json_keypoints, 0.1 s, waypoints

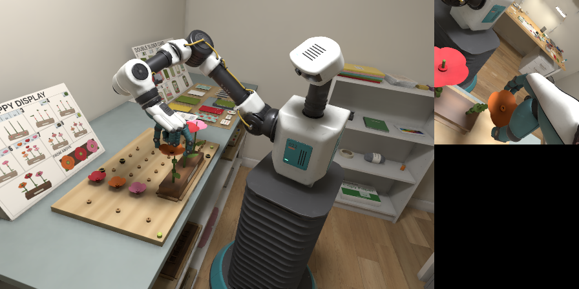R 419 -292 216, 1 1 -100, -33 94 1, 74, tips 15 3 124, 24 92 125, 6 92 125, -10 41 64, -21 39 58. Base. Camera 934 154 618, -76 -44 -49, -55 83 11
{"arm": {"points": [416.9, -293.5, 335.9, 434.0, -336.6, 215.7, 403.2, -247.7, 216.2], "thumb": [14.7, 2.8, 124.0], "index": [23.5, 91.8, 125.5], "middle": [6.4, 92.0, 125.4], "ring": [-9.7, 40.8, 64.2], "little": [-21.5, 38.9, 58.2]}, "base": [0.0, 0.0, 0.000]}

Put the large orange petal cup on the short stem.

{"arm": {"points": [414.6, -293.7, 338.6, 428.4, -337.0, 218.3, 399.8, -249.3, 218.8], "thumb": [15.7, 3.8, 125.0], "index": [23.5, 91.5, 125.5], "middle": [6.4, 91.2, 125.4], "ring": [-9.8, 41.0, 63.5], "little": [-21.0, 39.9, 57.4]}, "base": [-0.4, 0.2, 0.000]}
